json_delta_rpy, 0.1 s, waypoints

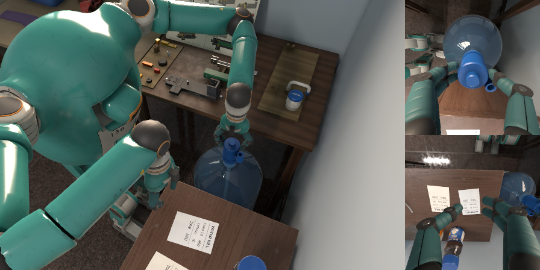R 386 -153 272, 0 0 -100, -16 99 0, 35, tips 0 -27 145, 12 25 147, -12 25 147. L 436 158 118, 0 -1 -100, 99 15 0, 52, tips 0 36 146, 12 -33 147, -12 -33 147. Base. Camera 620 -383 963, -28 51 -82, 88 48 0

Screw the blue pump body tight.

{"right": {"position": {"x": -0.6, "y": 0.4, "z": 0.0}, "rotation": {"roll": 0.5, "pitch": 0.5, "yaw": 0.3}, "thumb": {"thumb_x": 0.0, "thumb_y": -0.1, "thumb_z": 0.0}, "index": {"index_x": 0.0, "index_y": 0.4, "index_z": -0.2}, "middle": {"middle_x": 0.0, "middle_y": 1.4, "middle_z": -1.0}}, "left": {"position": {"x": -0.7, "y": -0.8, "z": -0.2}, "rotation": {"roll": 0.0, "pitch": 0.0, "yaw": -0.7}, "grip": 0.40, "thumb": {"thumb_x": 0.0, "thumb_y": 1.6, "thumb_z": -0.1}, "index": {"index_x": 0.0, "index_y": 6.3, "index_z": 0.0}, "middle": {"middle_x": 0.0, "middle_y": -0.4, "middle_z": 0.1}}, "base": {"forward": 0.1, "left": 0.2, "turn_left": 0.0}}
